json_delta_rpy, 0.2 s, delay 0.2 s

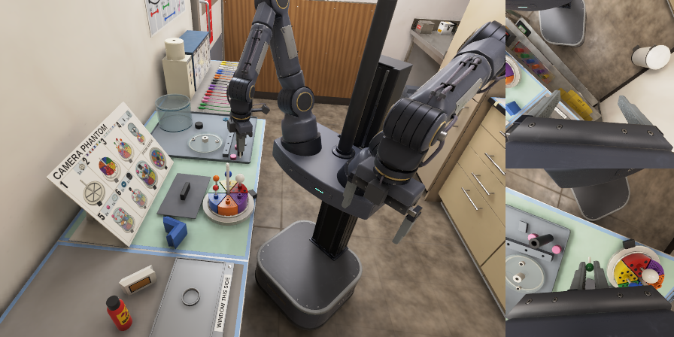R 306 -227 140, 0 -1 -100, 33 95 -1, 14. L 397 323 307, 0 0 -100, 0 100 0, 110. Base. Camera 854 459 758, -52 -58 -63, -76 64 4

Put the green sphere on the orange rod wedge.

{"right": {"position": {"x": 23.6, "y": 48.9, "z": 7.2}, "rotation": {"roll": 0.0, "pitch": -0.2, "yaw": 7.4}, "grip": 0.00}}
